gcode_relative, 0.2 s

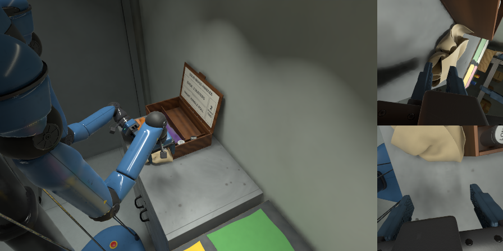R 415 26 123, 8 15 -98, 100 -5 8, 94. L 392 214 48, 30 -78 -55, 19 -51 84, 26. Base. Camera 171 -632 880, 38 66 -65, 87 -50 0

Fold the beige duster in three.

T2 G91 G1 X1.2 Y-4.3 Z-3.3
